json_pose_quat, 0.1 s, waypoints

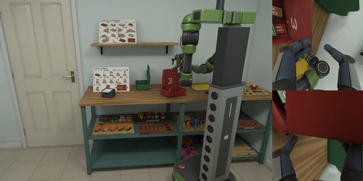R 626 -78 988, -1 81 -58, 19 57 80, 107, tips 0 -63 146, 12 61 147, -12 61 147. L 597 -47 1192, 66 -6 -75, 75 -6 66, 34, tips 0 26 146, 12 -25 147, -12 -25 146. Base. Camera -1032 1237 1542, 85 -43 -30, -45 -89 -1
{"right": {"position": [0.626, -0.078, 0.988], "rotation": [0.050, -0.081, -0.886, -0.454], "gripper": 0.107, "thumb": [0.000, -0.063, 0.146], "index": [0.012, 0.061, 0.147], "middle": [-0.012, 0.061, 0.147]}, "left": {"position": [0.597, -0.047, 1.192], "rotation": [0.258, 0.690, 0.633, 0.238], "gripper": 0.034, "thumb": [0.000, 0.026, 0.146], "index": [0.012, -0.025, 0.147], "middle": [-0.012, -0.025, 0.146]}, "base": [0.000, 0.000, 0.000]}

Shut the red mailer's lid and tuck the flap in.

{"right": {"position": [0.615, -0.078, 0.989], "rotation": [0.054, -0.088, -0.885, -0.454], "index": [0.012, 0.062, 0.146], "middle": [-0.012, 0.062, 0.147]}, "left": {"position": [0.594, -0.046, 1.143], "rotation": [0.260, 0.687, 0.637, 0.233], "index": [0.012, -0.025, 0.146]}, "base": [0.000, -0.001, 0.000]}
